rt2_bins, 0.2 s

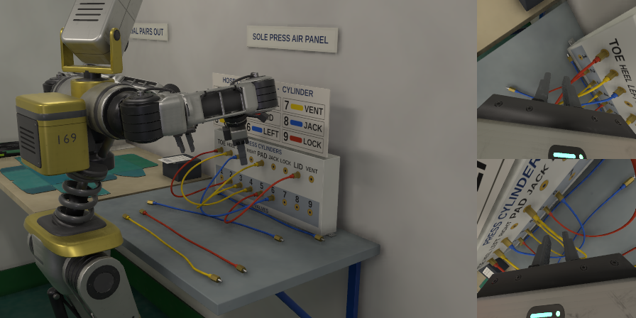R 524 14 195, 27 6 -96, -54 -82 -20, 24. L 495 277 183, 39 11 -91, 62 -77 17, 24. Base. Camera -528 -1244 617, 61 75 -25, 77 -63 1

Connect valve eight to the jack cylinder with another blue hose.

0 121 104 130 140 140 110 200 116 135 120 120 135 155 200 128 128 128
